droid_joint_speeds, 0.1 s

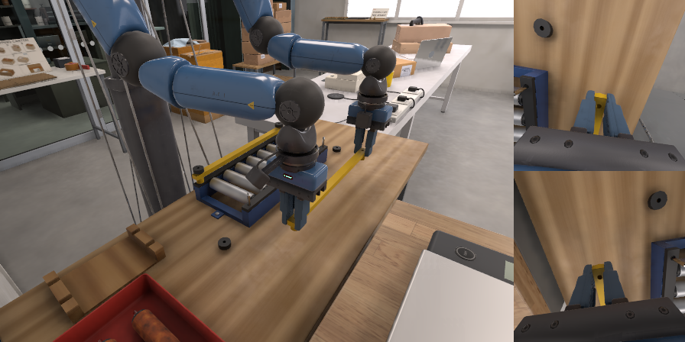R joints -10 22 67 0 -88 -80, 559 -136 75, 0 0 -100, -100 1 0, 18. L joints 0 21 67 0 -88 -91, 564 213 75, 0 0 -100, 100 -2 0, 18. Torso joints 845. Base. Camera 765 -497 435, -54 66 -52, 79 61 -4

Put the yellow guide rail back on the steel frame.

[-0.05, -0.45, 1.20, 0.00, -0.74, 0.05, 0.90, 0.02, -0.43, 1.16, 0.00, -0.73, -0.02, 0.89, -0.001, 0.000, 0.000, 0.00]
